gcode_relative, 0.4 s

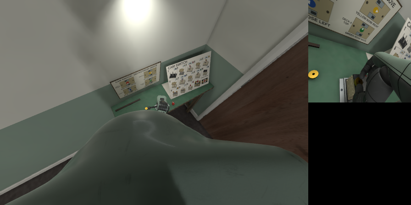R 500 -157 72, 3 -1 -100, 95 -31 3, 7, tips 21 38 129, 24 74 131, 8 54 84, -13 50 74. Camera 91 -14 965, 44 -10 -89, -22 -98 0

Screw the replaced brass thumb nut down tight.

G91 G1 X0.0 Y0.0 Z0.0 A0.0 B0.0 C0.0 S12.3
M100 (thumb) -5.7 -10.8 3.1
M100 (index) 3.2 12.3 2.8
